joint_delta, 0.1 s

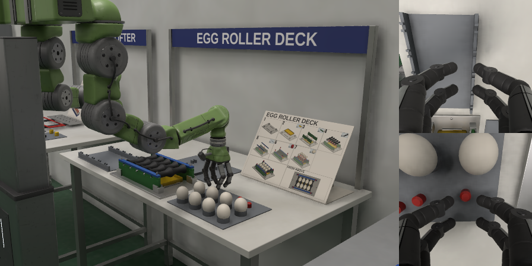R joints 3 -2 50 54 135 127 44, 531 -223 892, 0 0 -100, 4 100 0, 30, tips 18 -23 146, 18 23 147, -18 23 147, -18 -23 147. L joints 32 14 56 36 129 136 -86, 517 473 989, 0 0 -100, 100 -5 0, 22, tips 18 18 147, 18 -19 147, -18 -19 147, -18 19 146. Torso joints 788. Base. Camera -535 -1260 1434, 67 71 -23, 73 -68 0

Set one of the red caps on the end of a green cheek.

R500508472501520467520501t500500500i500500500m500500500r500500500 L500500500500500500500499t500500500i500500500m500500500r500500500 B500500500
